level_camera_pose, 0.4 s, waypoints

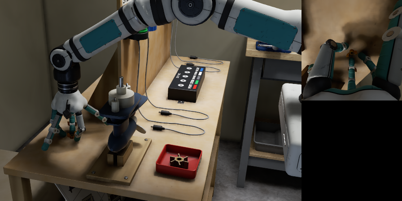R -235 591 1022, 0 100 0, -69 0 72, 37, tips 0 -26 147, 113 -37 129, 16 22 146, -16 22 146, -113 -37 129. Base. Camera 606, 1 42 91, 100 -2 0
R441648506500600500431500572037t500500500i500500500m500500500r500500500l500500500 B500500500

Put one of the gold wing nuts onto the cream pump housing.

R441648506500600500431500572023t500508500m495494500r505494500
